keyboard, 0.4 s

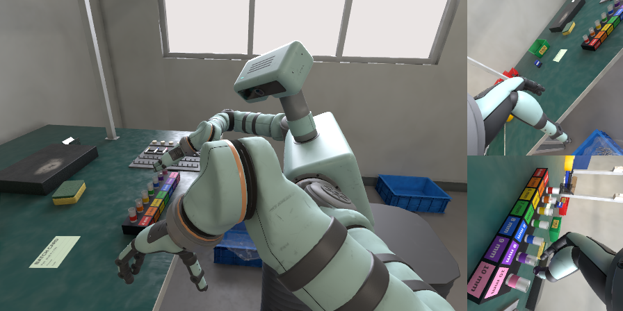R -240 414 741, -62 65 43, -60 -6 -80, 8, tips 12 25 104, 13 54 105, 6 37 59. L -87 301 235, 0 100 0, 98 0 -20, 81, tips 13 10 103, 18 -89 104, 3 -90 105. Base. Camera 494, 1 44 90, 100 -1 0

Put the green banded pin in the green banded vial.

R> d2 r16 w11 k5 e3 l3 thumb 0 -1 1 middle 0 0 3
